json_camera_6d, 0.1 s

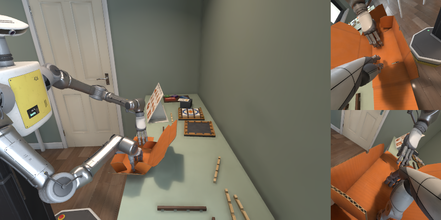R -182 328 1101, 3 92 40, 10 -40 91, 79, tips 11 3 134, 25 99 136, 6 98 135, -11 100 131. L -186 182 1324, -6 74 67, -26 -66 70, 39, tips 31 -105 101, 30 -155 104, 4 -165 111, -19 -156 106. Base. Camera 1524, -2 -92 -39
{"right": {"position": [-0.182, 0.328, 1.101], "rotation": [-0.994, -0.013, 0.104, 0.100, -0.399, 0.911], "gripper": 0.079, "thumb": [0.011, 0.003, 0.134], "index": [0.025, 0.099, 0.136], "middle": [0.006, 0.098, 0.135], "ring": [-0.011, 0.100, 0.131]}, "left": {"position": [-0.186, 0.182, 1.324], "rotation": [-0.963, 0.133, -0.236, -0.263, -0.661, 0.703], "gripper": 0.039, "thumb": [0.031, -0.105, 0.101], "index": [0.030, -0.155, 0.104], "middle": [0.004, -0.165, 0.111], "ring": [-0.019, -0.156, 0.106]}, "base": [0.000, 0.000, 0.000]}

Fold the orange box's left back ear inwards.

{"right": {"position": [-0.182, 0.339, 1.104], "rotation": [-0.994, -0.025, 0.105, 0.106, -0.382, 0.918], "gripper": 0.084, "thumb": [0.011, 0.005, 0.134], "index": [0.025, 0.100, 0.136], "middle": [0.005, 0.111, 0.136], "ring": [-0.011, 0.101, 0.131]}, "left": {"position": [-0.184, 0.205, 1.302], "rotation": [-0.963, 0.126, -0.237, -0.259, -0.659, 0.706], "gripper": 0.040, "thumb": [0.030, -0.106, 0.100], "index": [0.030, -0.155, 0.103], "middle": [0.005, -0.165, 0.110], "ring": [-0.019, -0.156, 0.106]}, "base": [0.000, 0.000, 0.000]}
